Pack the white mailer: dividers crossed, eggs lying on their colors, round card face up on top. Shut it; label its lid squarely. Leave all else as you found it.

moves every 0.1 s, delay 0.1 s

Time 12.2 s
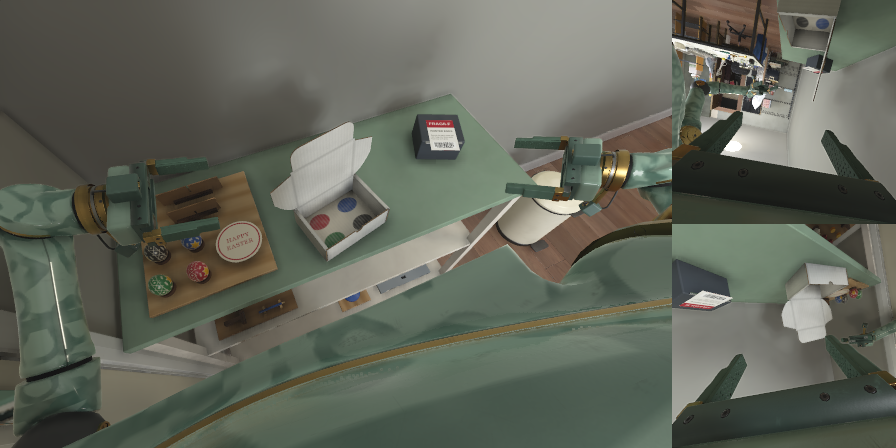C561 R585612345414534538461503408110e617584255 L453593316593518533466499594110e422606232 E476560

hold
R499500500 L499500499
R497500500 L498500498 B500499499
R495499499500499500500 L496499497500499500500 B501498497
R494499499 L495499495 B502496495
R493500500500499500500 L493500494500499500500 B502495494
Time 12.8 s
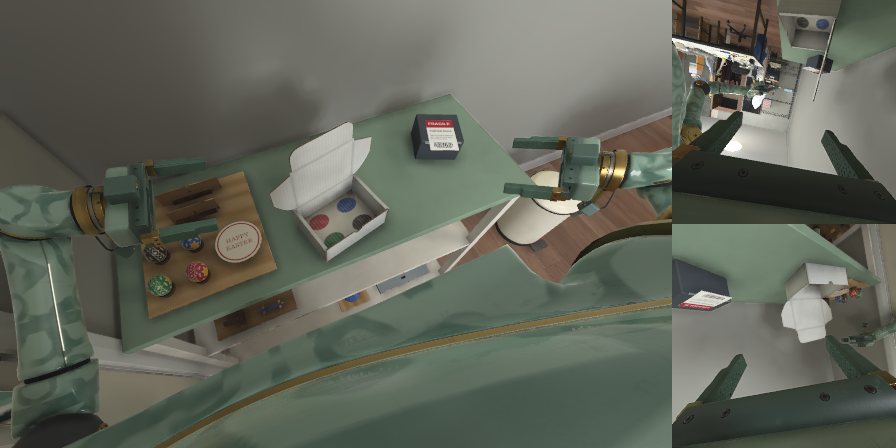C561 R584612345414534537462503408110e616584255 L453593315592518534466499594110e422606231 E476560

R490500500500499500500 L491500493500499500500 B502494493
R488500498500498500500 L490500491500498500500 B503494492
R486500497500498500500 L488499489500498500500 B504492490
R484500498500498500500 L486500489500498500500 B504491489
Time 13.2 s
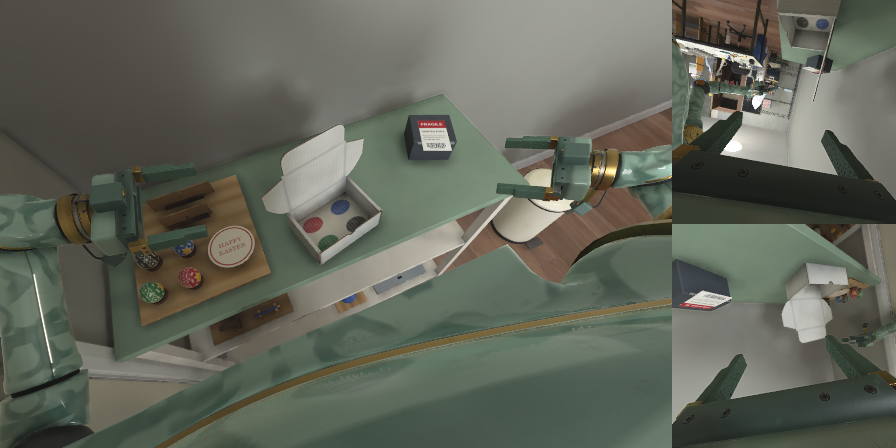C561 R580612344413534535463503407110e616585254 L449593312592518536464499593110e420607228 E476560

R483500499500498500500 L486500488500498500500 B504490488
R482500498500497500500 L486499486500498500500e498502486 B504490487
R480500497500497500500 L484499484500497500500 B505489485
R479499497500497500500 L482500483500497500500 B505488485
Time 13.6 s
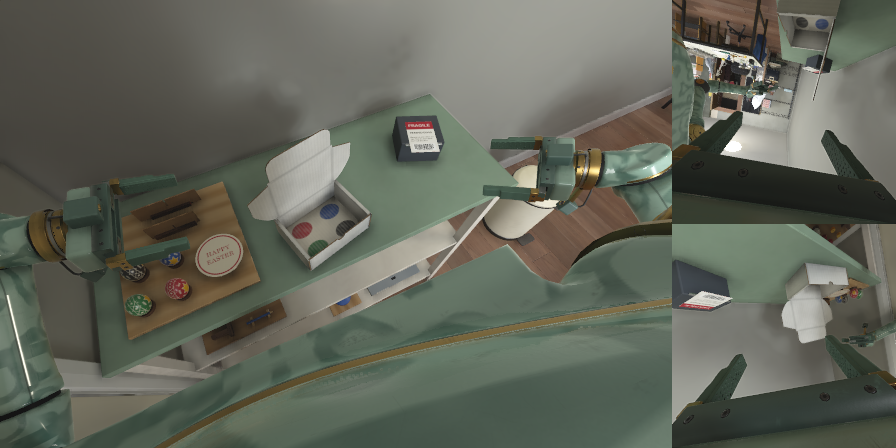C561 R573612343412534532467503406110e615586254 L443593307590519539461499592110e418607222 E476560

R477500496500497500500 L481500482500497500500 B505487484
R476500496500496500500 L481500481500497500500 B506486483
R476500495500496500500 L481500480500497500500e497500482 B506486482
R475500495500496500500 L481499480500497500500 B506485482
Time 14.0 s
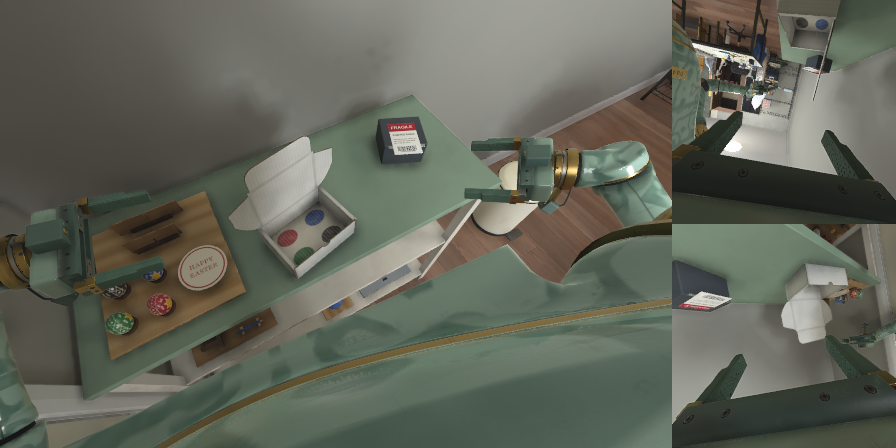C561 R563612342410534528471503404110e613588255 L435593299588519543456499590110e416607214 E476560

R474500494500497500500 L480499478500497499500 B506485481
R474500494500496500500e493508502 L480500477500496500500 B507485481
R473500493500496500500 L480500477500496500500 B507484480
R472500493500496500500 L480500477500497500500 B506484480
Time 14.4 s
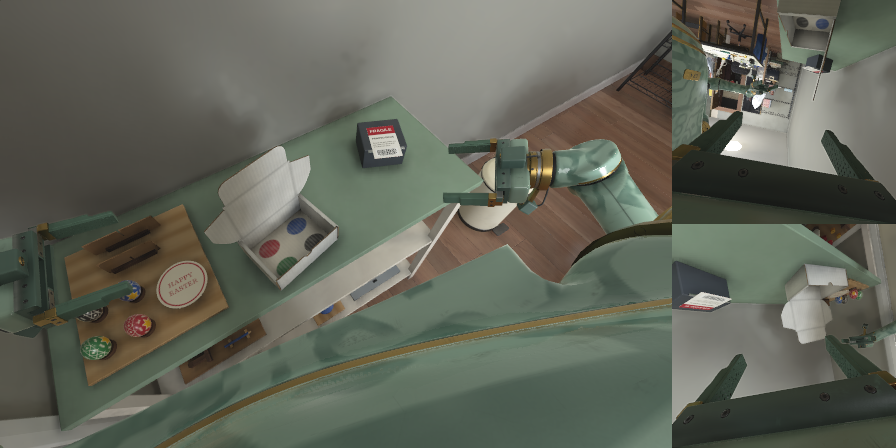C561 R552612340409534523476503403110e611590256 L426593290586518548451499587110e414607205 E476560

R473500493500496500500 L481499476500497500500 B506484480
R474500492500496500500 L481499475500496500500e500496479 B507484480
R474499491499496500500 L481500475500496500500e501496480 B507484480
R474500492500496500500 L481500476500497500500e500495480 B506485481
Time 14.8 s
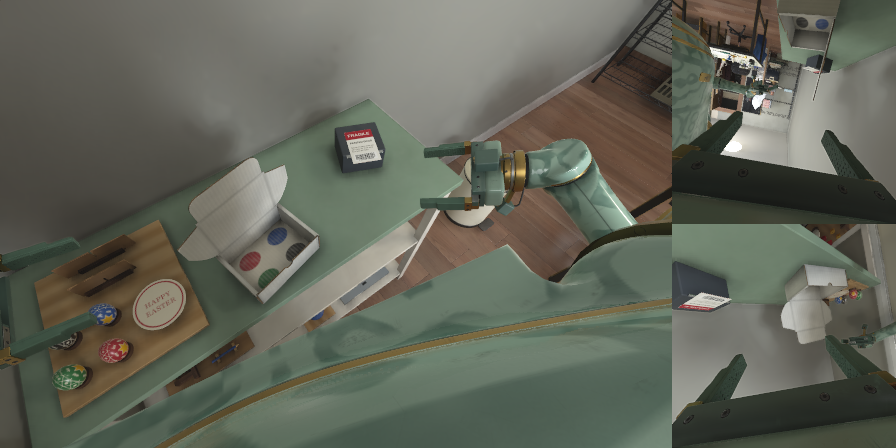C561 R540612337408534518482503402110e608593257 L418593279583519553446499584110e413605195 E476560

R474500491500496500500 L482500476500497500500 B506485481
R475499490500496500500 L483500475500497500500 B506485481
R476499491500497500500 L484500476500497500500 B506485482
R477501492500497500500 L485500478500497500500 B506486482
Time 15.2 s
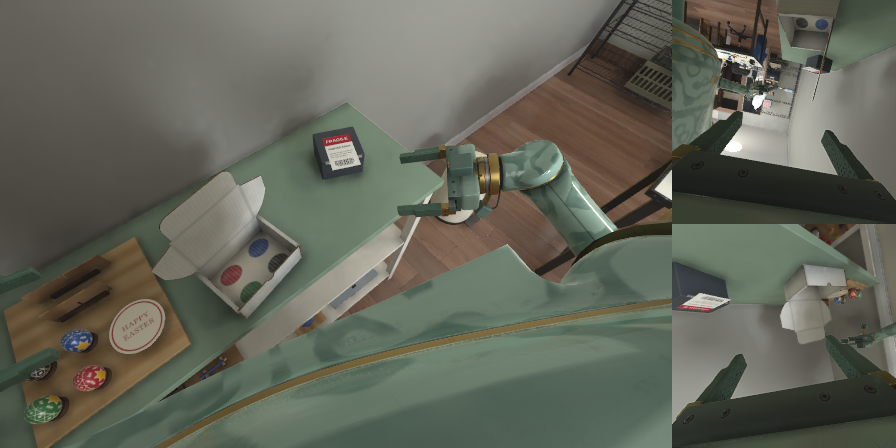C561 R529612333407534512488503401110e606595259 L410593269580519557442499581110e413602186 E476560

R478500492500497500500 L486499478500497500500 B506486483
R479500491500497500500e492507503 L486499479500497500500 B506487484
R481499491500497500500e491507503 L487500480500497499500 B505488485
R482500492500497500500 L489500481500497499500 B505489486
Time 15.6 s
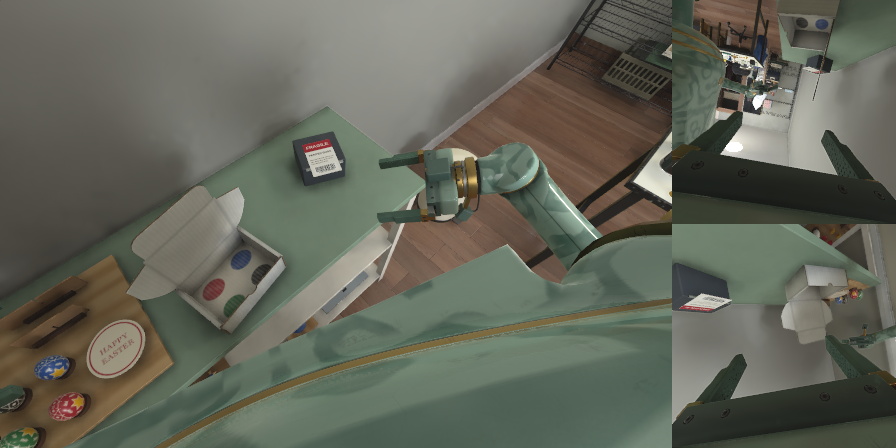C561 R519612329406534508492503400110e603597260 L404593259577519561438499578110e413599178 E476560

R483500492500497500500 L490500482500497500500 B504489487
R485500492500497500500 L491500484 B504490488
R487500493500498500500 L492500485500499500500 B504491489
R488500494500498500500 L492500487500498500500 B503493490
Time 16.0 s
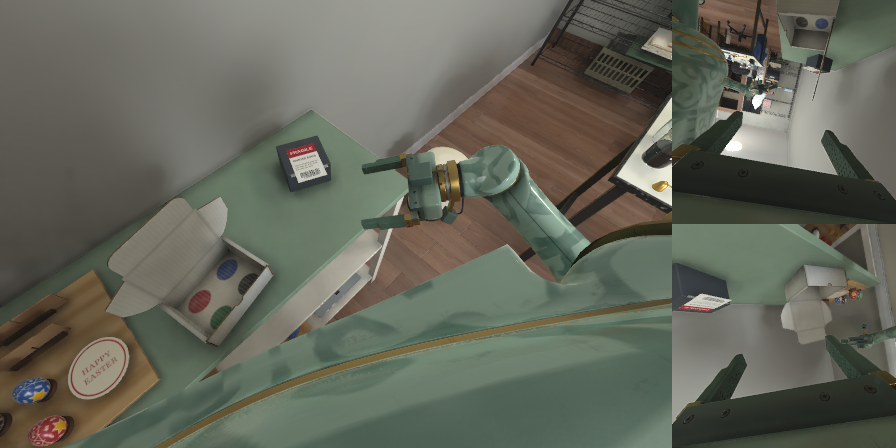C561 R512612326406534504497503400110e601599262 L399593251574518564435499576110e414597172 E476560

R489500495 L493500489500498500500 B503494491
R491499496500499500500 L495499490e502498496 B502494493
R493499496 L497500492500499500500 B502495495
R496500497500499500500 L498500495 B501497496
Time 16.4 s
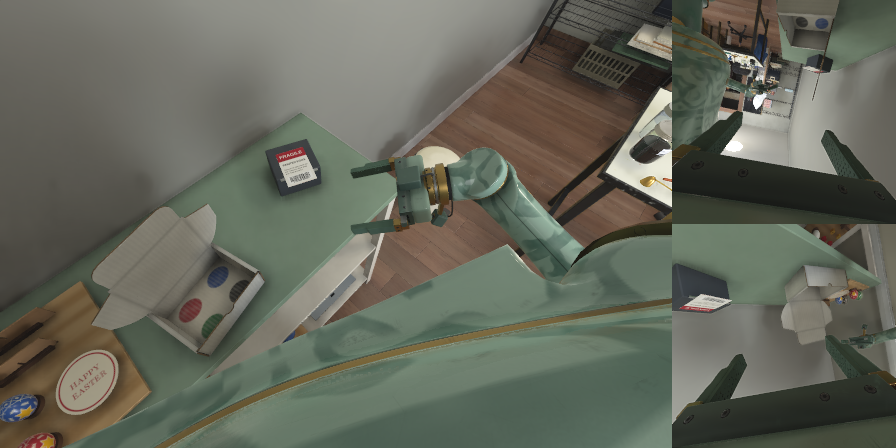C561 R507612324406534502499503400110e599600263 L396593246573518566433499574110e414595169 E476560

R497500498500499500500 L498500496 B501498497
hold
hold
hold
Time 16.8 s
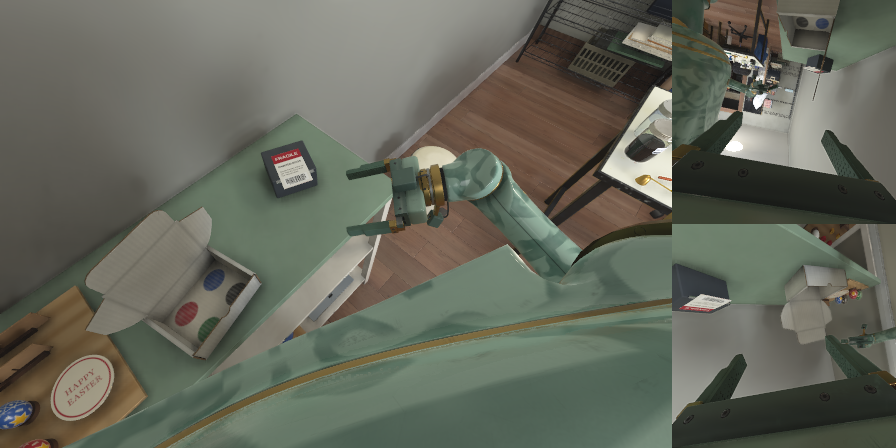C561 R505612323406534501500503400110e598600263 L395593245572518567432499574110e415594168 E476560

E504500
E524500
E555499
E588499
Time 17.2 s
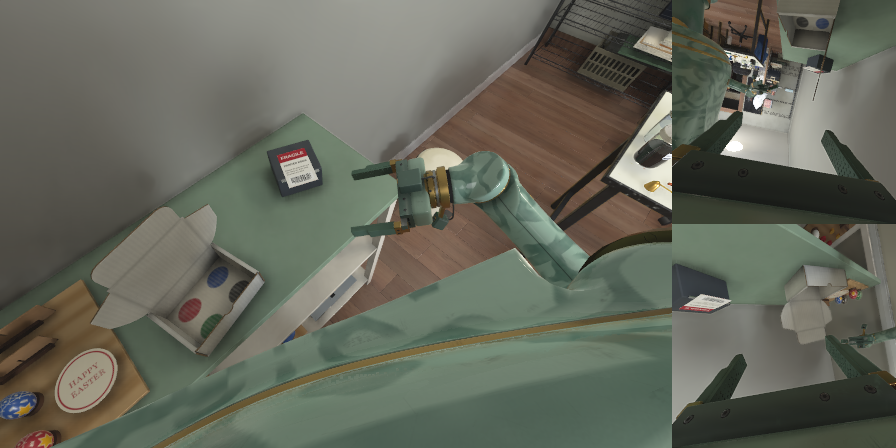C561 R510612323406534506495503400110e600600259 L396593250576518563436499577110e412594173 E479560

E610499
E615499
E601499
E569499
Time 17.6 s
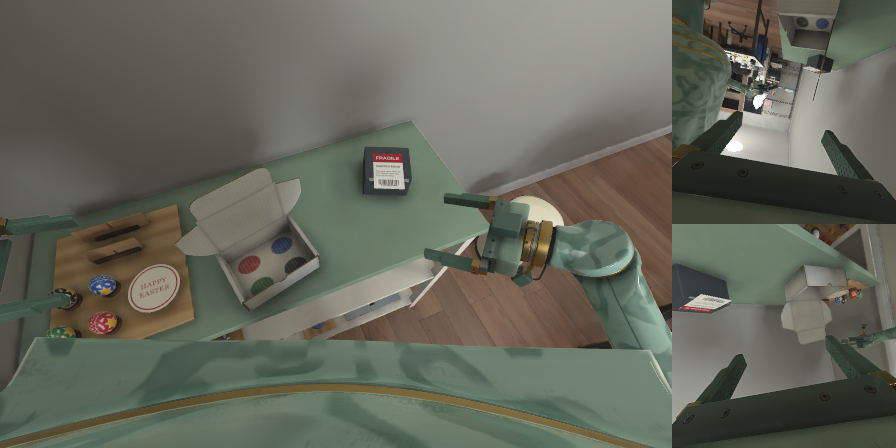C561 R548612310418534546452503412110e602600213 L414593293595518524476499597110e395594217 E505560

hold
hold
hold
hold
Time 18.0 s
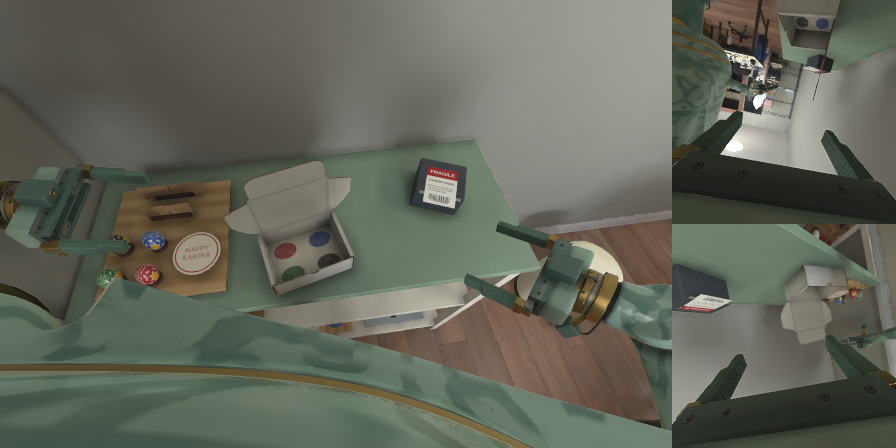C560 R561612300427534559438503422110e597600196 L426593308598518507493499600110e394595236 E515560

hold
hold
R499497500502499504460 L497497501500500495460
R499494500505497510460 L493493502500500489460
R498490499508494518460 L487488504499501480460
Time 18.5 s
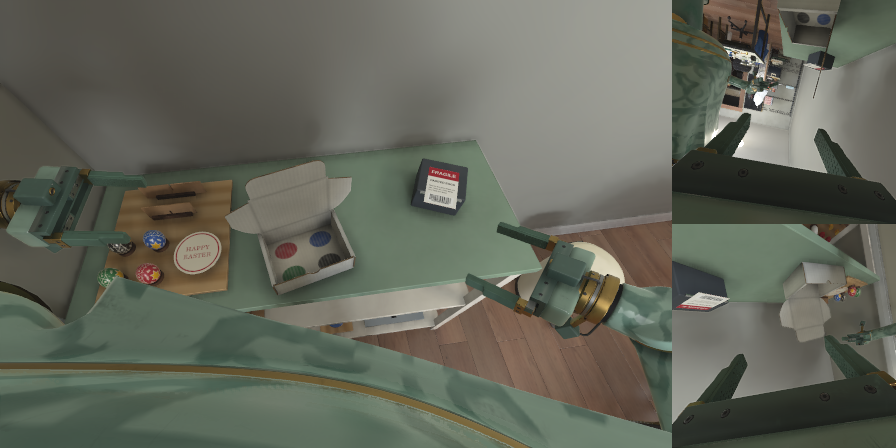C560 R561611300425530559438502421092e596601196 L426593308599513507493500600074e394595237 E515560

R497486498511492525460 L481483506499501472460
R498483498513491529460 L477480508499501467469e508509518
R499482498515490530486 L475480508499501465500e513512520
R500482497515490531500 L474480508499501464500
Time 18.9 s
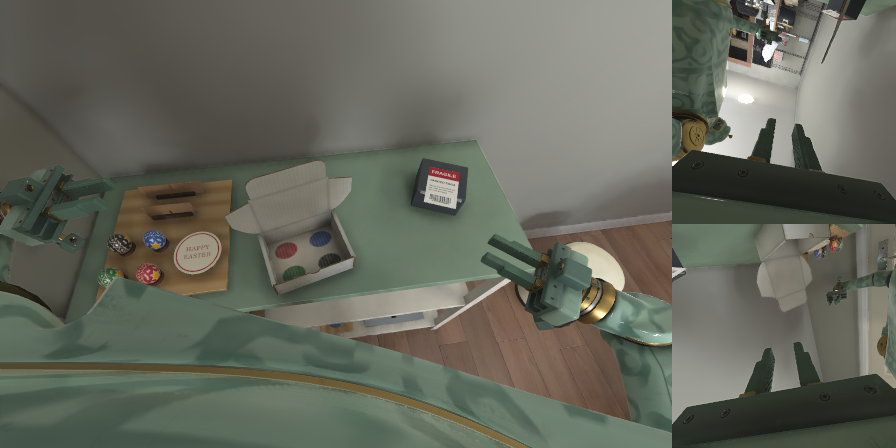C560 R560605299414490551450494414024e592604200 L417585311596472505496503600024e395597242 E515560

R501482496515490531500 L473479508499500464500
R502483496515490531500 L472480508499500464500
R503483496515490531500 L471481508499501464500
R503484495514490531500 L470482508499501464500
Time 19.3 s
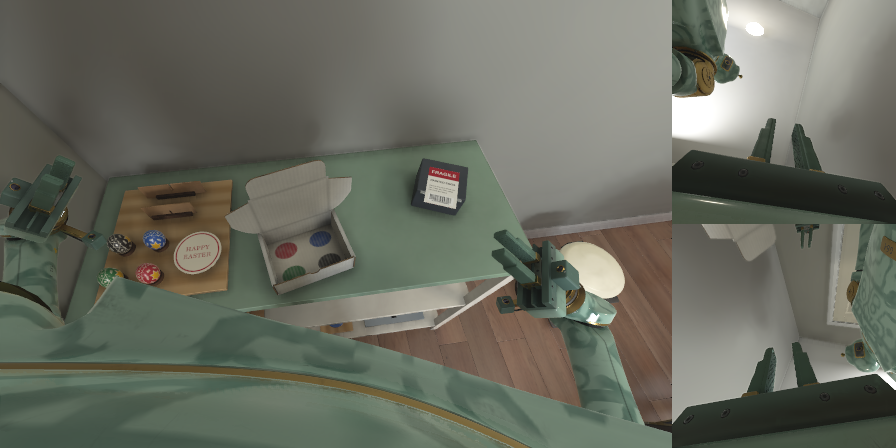C560 R561597298424442530467495406024e586609212 L405577315568427505499506600024e404602251 E515560

R504485495513490531500 L469483508499501464500
R503487496509491529500 L469486509498501464500
R501490499502492526500 L470490511495500466500
R497494504490493522500 L476500516488498472500
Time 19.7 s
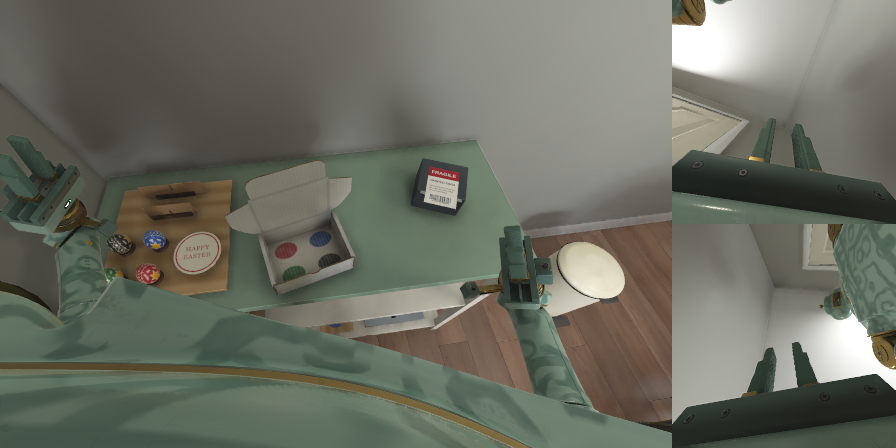C560 R562592296454412511482497402024e578611224 L392571318524403507504508600024e418609257 E515560

R494498509479494519500e465506475 L483511522480497478500
R492500511472494517500e465503462 L489521527472496484500
R491503512468493516500e470499457 L493528530467497488500
R491504513467493515500e474495455 L495532532465497489500
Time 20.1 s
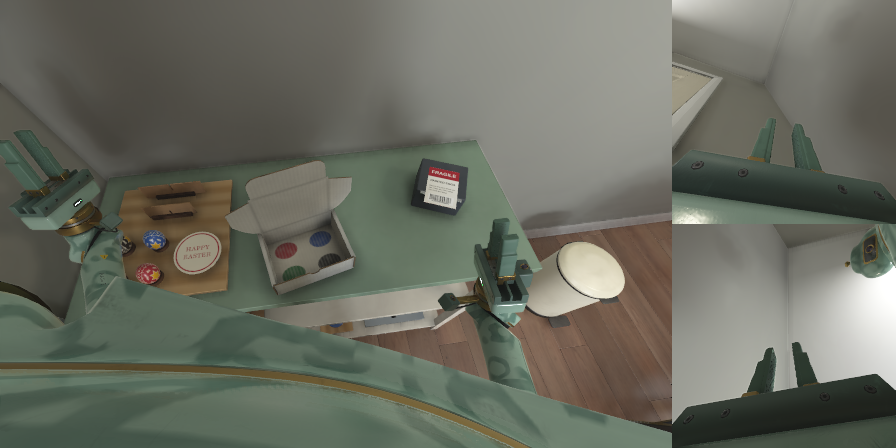C560 R559590300477410536496464407024e565613216 L385576329495407538504537593024e428612252 E515560

R491505513467493515500 L496533532465497490500
R490507513467493515500 L496534531465497490500
R489507512467493514500 L496535530464497490500
R488507511466493514500 L496536529464497490500
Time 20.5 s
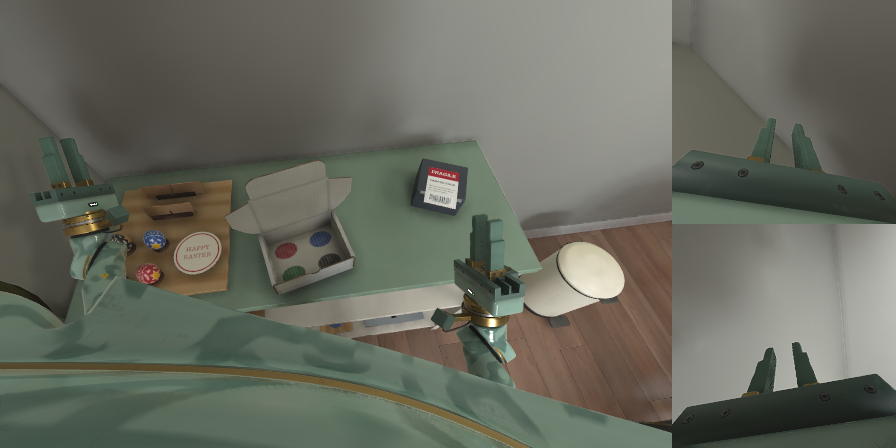C560 R555593306489433573517426435024e555610198 L383591343480439577510576564024e431612241 E515560

R488508510466493514500 L497536527464496490500
R488508509467494514500 L497535526464496490500
R488508509467494514500 L496535525465496490500
R487509508467493514500 L496535523465497491500
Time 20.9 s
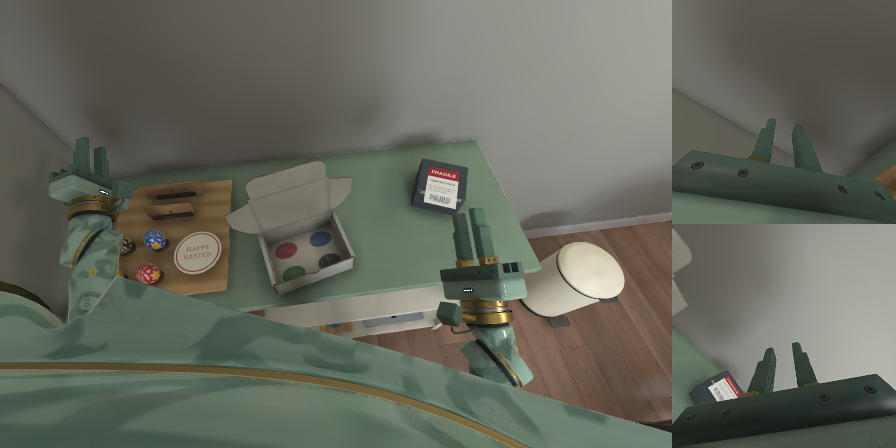C560 R551596311491473596539410478024e557606186 L382606355471488595522596519024e426610235 E515560

R486509507468492512500 L497536522465497491500
R484510508469489508500e554504531 L499535520465498491500e449479530
R482512510470486503500 L500533517465499491500e456478539
R480514511471481498500 L501529512465503492500e458472541
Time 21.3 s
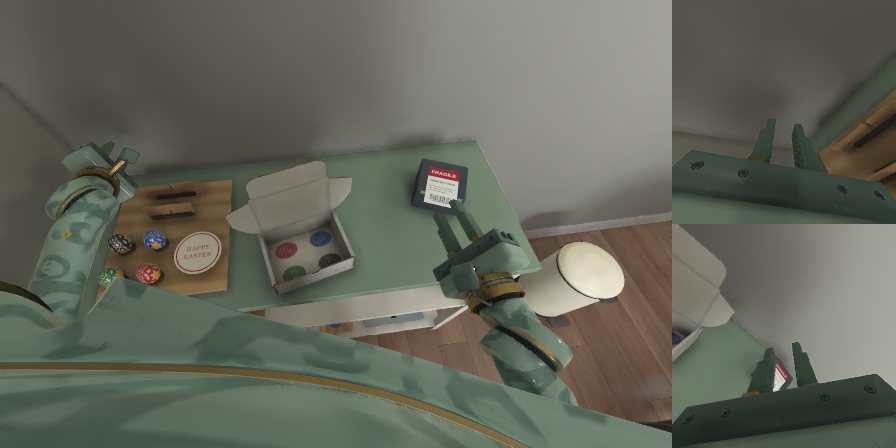C560 R544599314478515596552419525024e576607192 L381621364470539587535590472024e405603243 E515560

R479514511472477495500 L502524506465508493500e460466541
R480513510472476494500 L504519501466512493500
R481512510473476494500 L505517497467514493500
R482511510473476494500e519476575 L505515496467514493500
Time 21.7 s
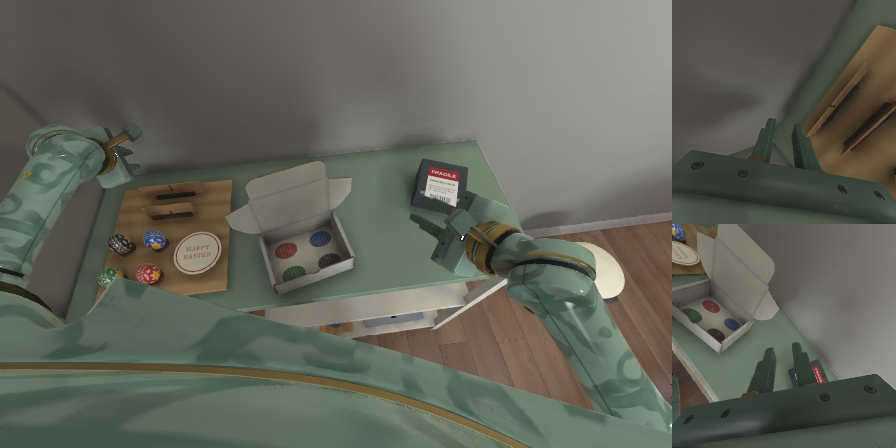C560 R534605319453553571532435569024e597604220 L382632367484579560535561429024e388590260 E515560

R482510509473476495500 L505514495467514492500
R481508509473475495500 L504512495469514492500
R482507509474476495500 L504510494472513493500
R483505508475477496500 L504506495479510495500
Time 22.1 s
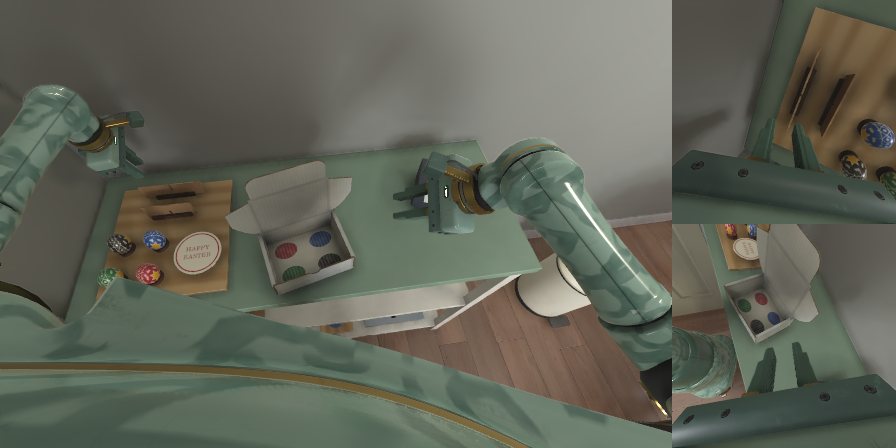C560 R526610322442577525497467594024e602593251 L384638365502598519522518404024e386579280 E515560

R485504507477479497500 L504503497486506496500
R488501504482484497500 L502502498493503498500
R492500502489489498500
R496500500495495499500
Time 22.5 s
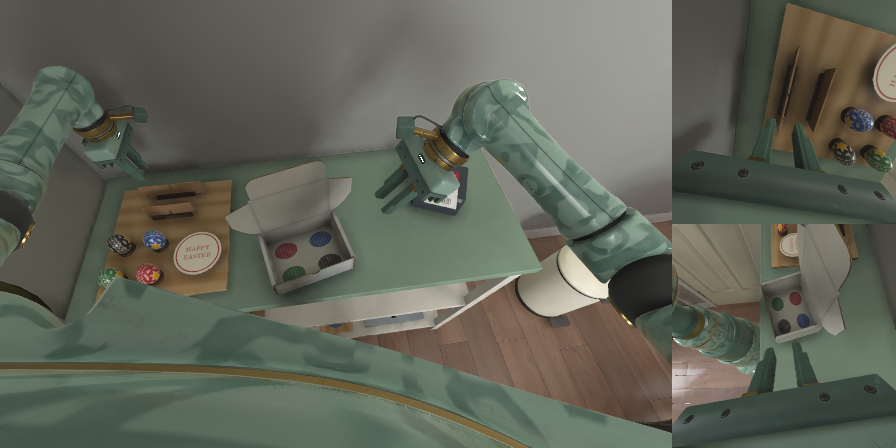C560 R520612324445582485469497595024e592581272 L385640364507600501514500401024e393577292 E515560

L501499499
hold
hold
L500506500500500500492
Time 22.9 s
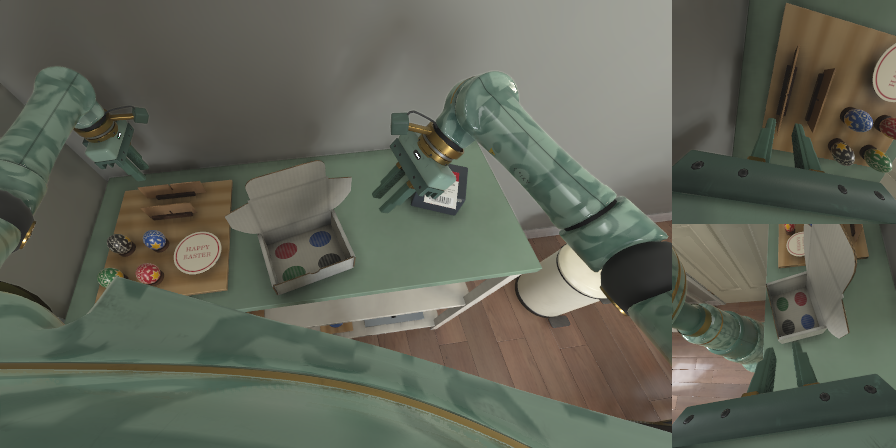C560 R519613325446582481467500594024e590579276 L385639364507600501514500401024e393577292 E515560

R500499500 L501514500
L503524500501500499500
L503530501
L502531500501499499500
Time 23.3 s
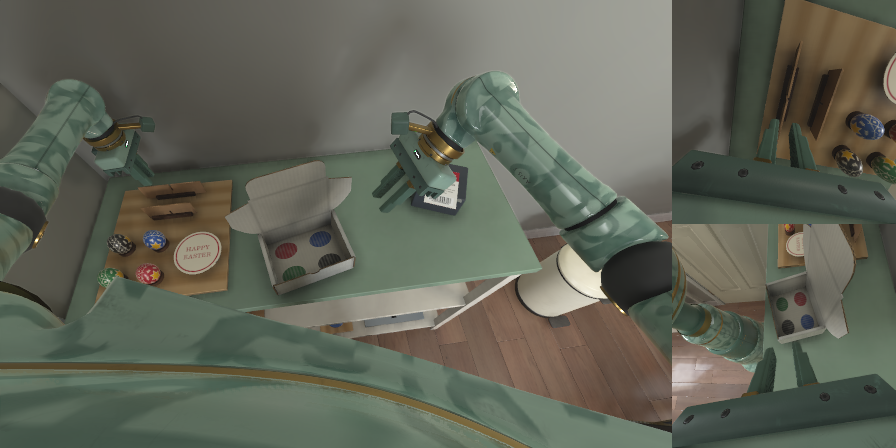C560 R519613325446582481467500594024e590579276 L386647364508600501514500401016e396578293 E515560

L502526500
L501517500
L500509500
L500504500
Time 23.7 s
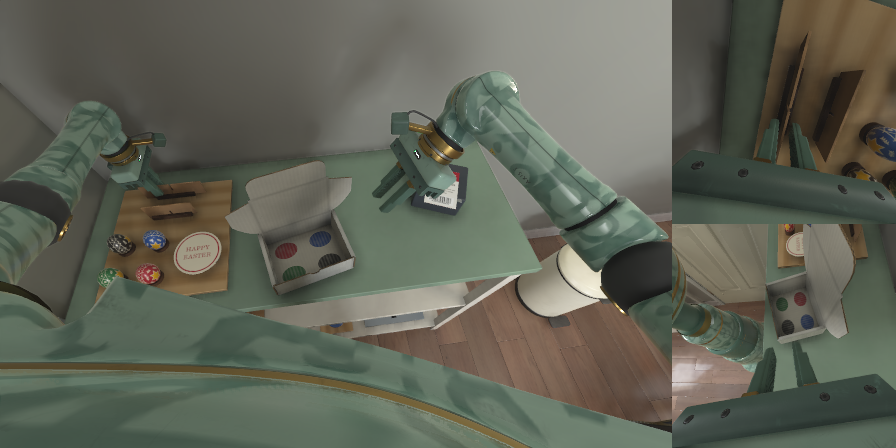C560 R519613325446582481467500594024e590579276 L386657364509600502515501401016e401580297 E515560

L500501500
hold
hold
L500499499500500500496
hold
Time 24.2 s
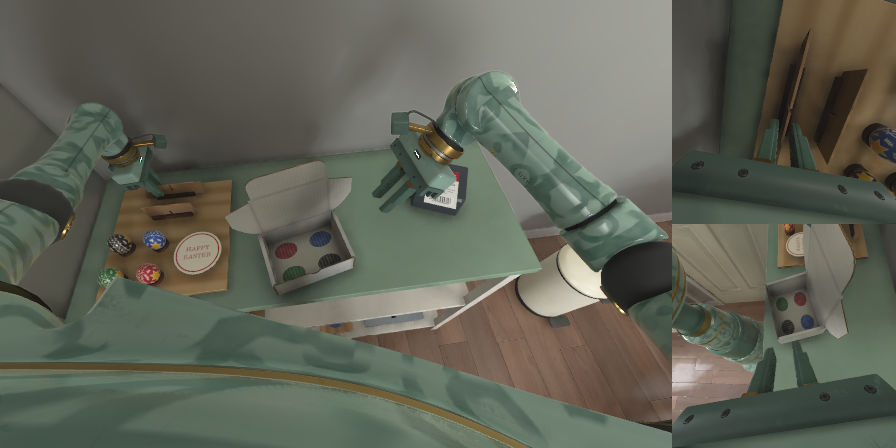C560 R519613325446582481467500594024e590579276 L386658364508600502515501401016e402580297 E515560

L500499500500500500497
hold
L501500500500500500497
hold
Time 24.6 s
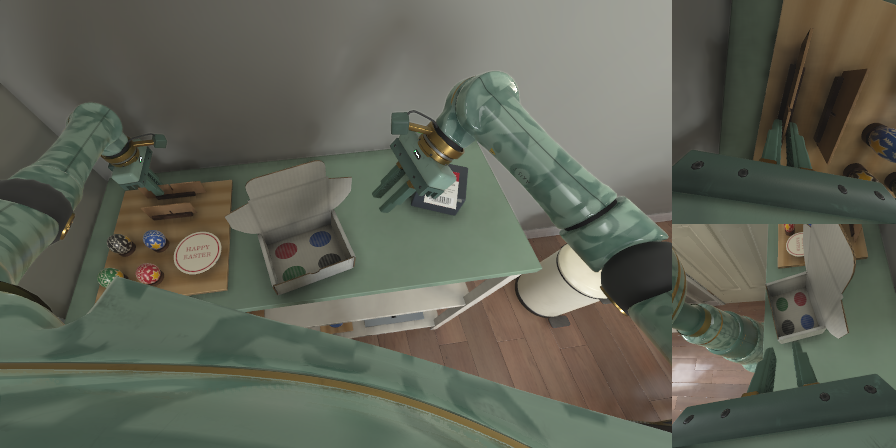C560 R519613325446582481467500594024e590579276 L386658365508600502515501401008e402580297 E515560

L500500499500500500497
hold
R499501500 L500499499
R495504499 L500495499500500500506
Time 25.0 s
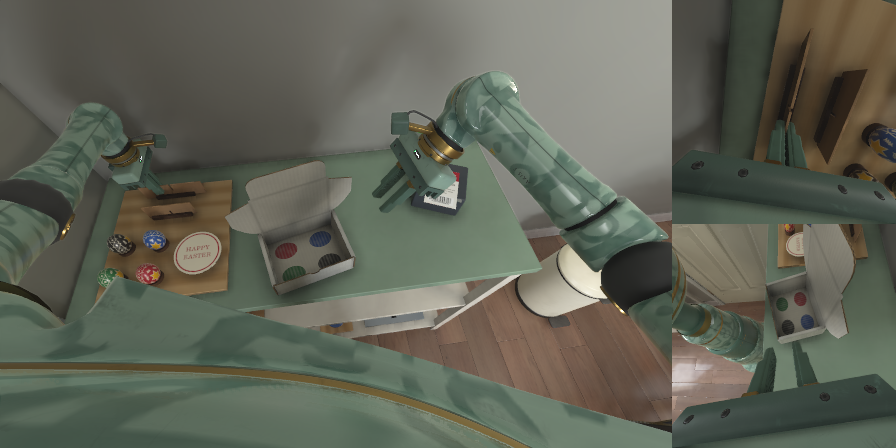C560 R519613325446582481467500594024e590579276 L386658365508600502515501401001e401580297 E515560

R488508498500499499500 L500488499
R478514497501498497500 L500475498
R468520497501498496500 L502467495
R464523497502499496500 L506467487
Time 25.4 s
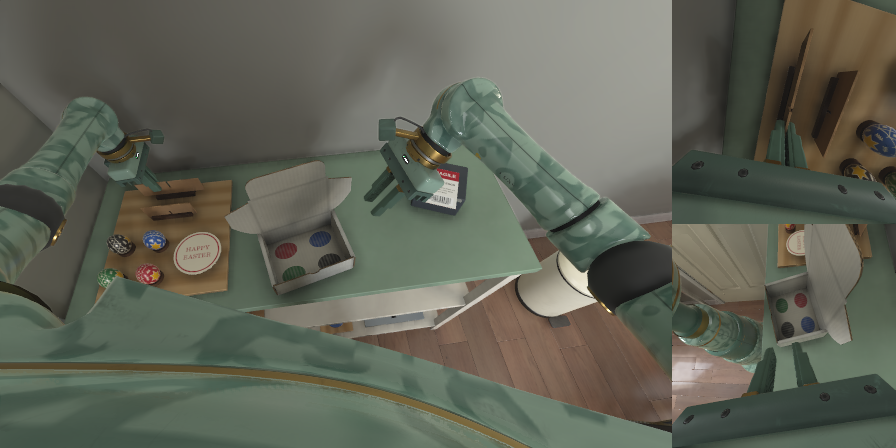C560 R514616324448583481465500594024e586580277 L386652364508600503515501401002e398580294 E515560

R466523497502499496500 L511471477499498499500
R474517497501499497500 L518481465497497500500
R483510498501499498500 L523490456496497500500e477499463
R492505499 L526496452496497499500
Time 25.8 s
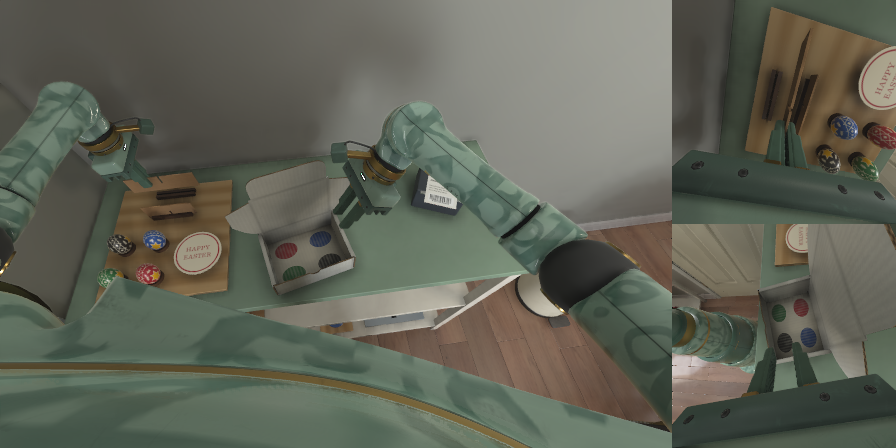C560 R500625323453586481463501593024e574583278 L391641355507600502517500401002e388579282 E515560

L527497450496497499500
L527498450495497499500
L526498450495497499500e486490472
L526498450496497499500e488491472
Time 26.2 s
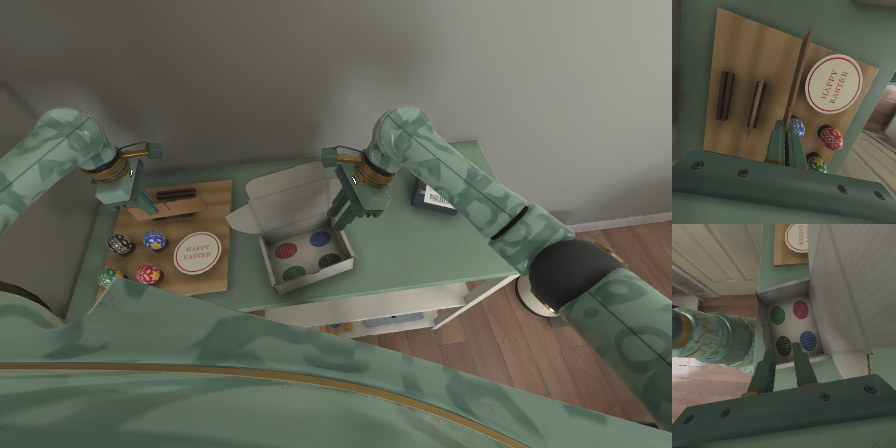C560 R498627323454587481463500593024e572583279 L402639334508600497521495402002e379576267 E515560

L526498451496497500500e490491473
L529498454496496500500e494494478
L532499459497496499500
L539500471498496499500
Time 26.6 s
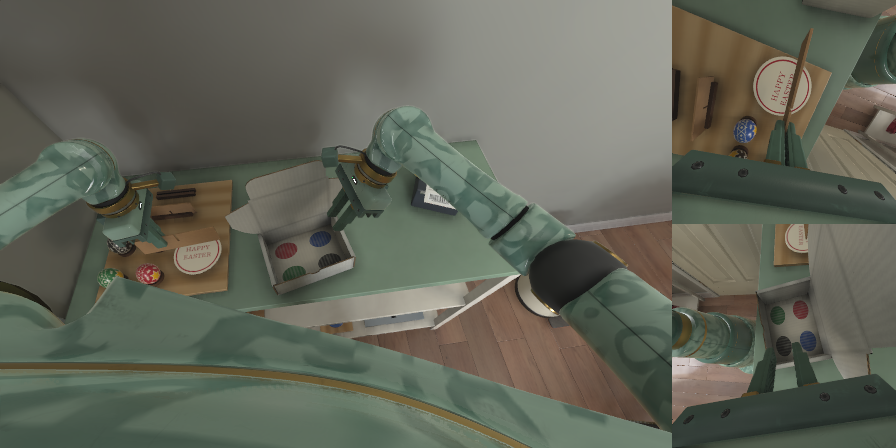C560 R498627323454587481463500593024e572584279 L413638314508599492526490404002e375573255 E515560

L546500483499495500500e507511509
L551501493501495500500e514521516
L554501497502496499500e521528519
L555501501503496499500e528532521
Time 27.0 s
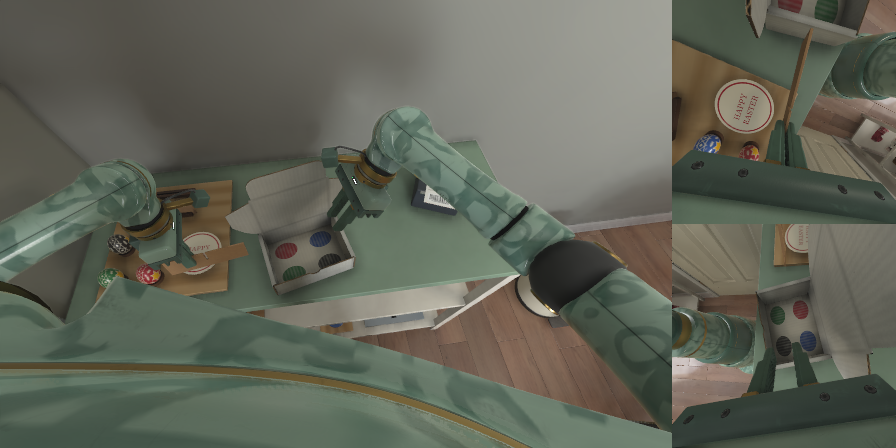C560 R498627323454587481463500593024e572584278 L432638305508599492533489406002e378577257 E515560

R500499500 L554501506503497500500e534533523
L553501510504498500500e539533524
L553502514505499500500e542530523
L551502516505499500500e544526521
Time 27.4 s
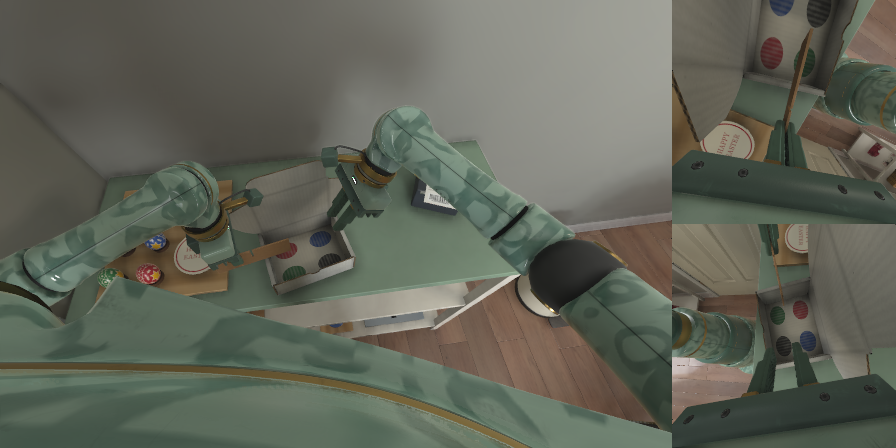C560 R498627323454587481463500593024e572583279 L455639307508600496537493407002e392591267 E515560

L546501515505500500500e542520518
L534500511504500500500
L521500507503500500500
L510500503
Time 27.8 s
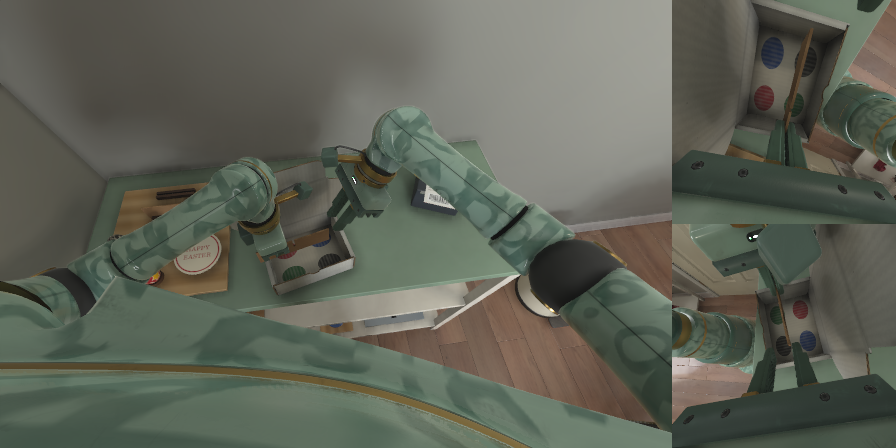C560 R498627323454587481463500593024e572583278 L474640313508600503537500407002e409600275 E515560

hold
hold
hold
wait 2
R501500500500501500500 L501500500 B500500501
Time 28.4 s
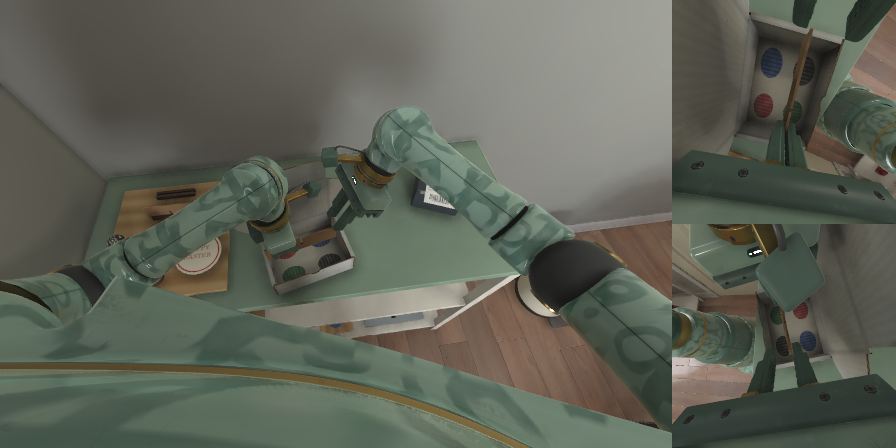C560 R498627323454587481463500593024e572584278 L477640314508600504537501407002e411601276 E515560

R502500500 L502500501500501500500 B500499504
R503499500500501500500 L502500501 B500498507
R504499500500502500500 L503499502500502500500 B500497509
R506500501500503500500 L505499502500503500500 B500496512
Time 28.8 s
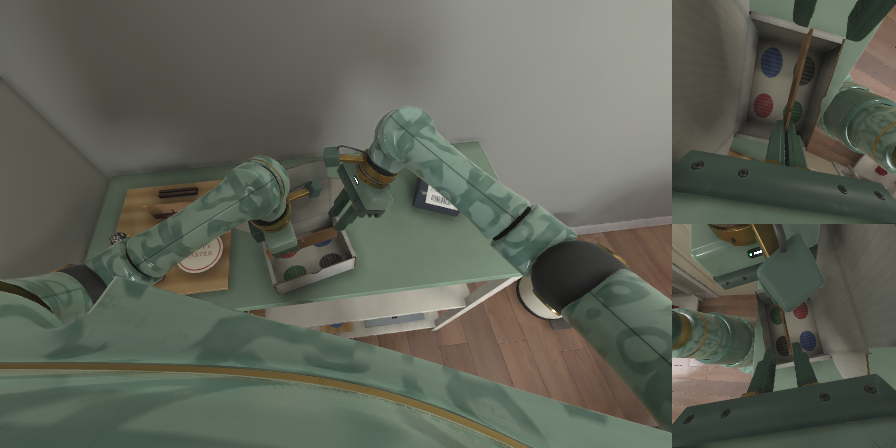C560 R499627323453587482464500593024e573584278 L477640315508600504536501407002e412601277 E515560

R507500501500503500500e504504496 L505499503500503500500 B500496514
R507500501500503500500 L506500504500503500500 B500496516
R507500501500504500500 L507500504500504500500 B500495518
R508499501500504500500 L508500504500504500500 B500494520
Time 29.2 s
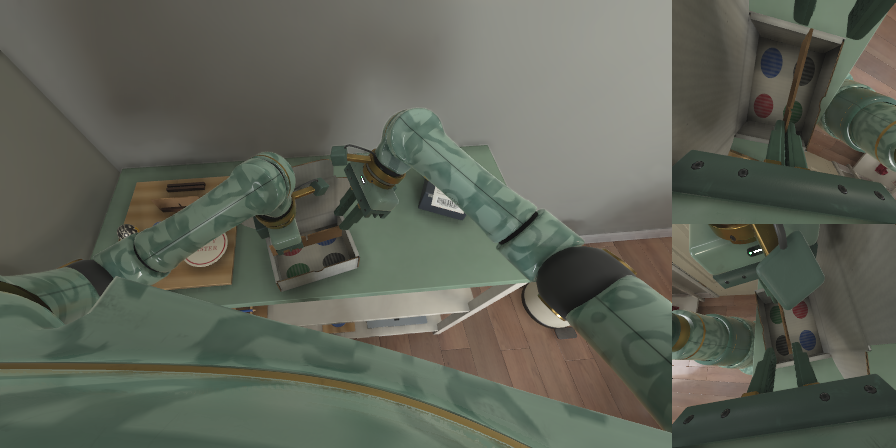C560 R502627324452587484469500595024e575585276 L480640316508600503531501405002e414601279 E515560

R510499500500504500500 L508499504500504500500 B500494521
R510500500500504500500 L509499504500504500500 B500493522
R509500500500505500500 L509500504500505500500 B500493523
R509499500500505500500 L509500504500505500500 B500493524
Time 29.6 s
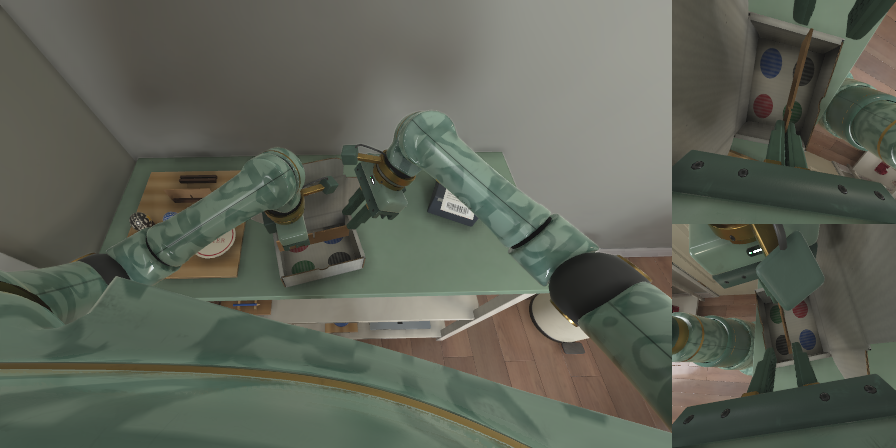C560 R506627324452587487475500597024e578585275 L483640318508600503525501403002e417601282 E515560

R510500500500505500500 L509499504501505499500 B500494524
R510500500500505500500 L509499504501505499500 B499494523
R509500500500504500500 L508500503500504500500 B499494522
R509499500500504500500 L508500503500504500500 B500493522
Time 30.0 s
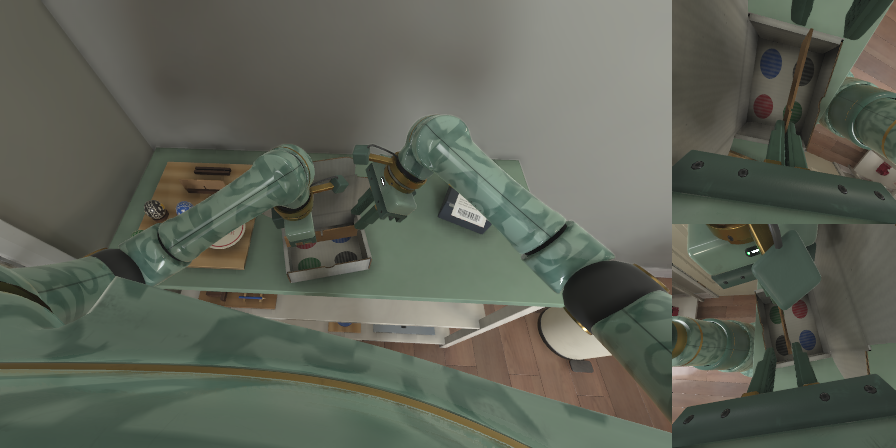C560 R510627324451587491483500598024e583586272 L487640320509600503518501402002e421602284 E515560

R509499500500504500500 L508499503500504500500 B500494521
R509500500500504499500 L508499503500504500500 B500495519
R506500499500503499500 L507500502500503500500 B500495517
R505500499500503500500 L505500501500503500500 B500495515
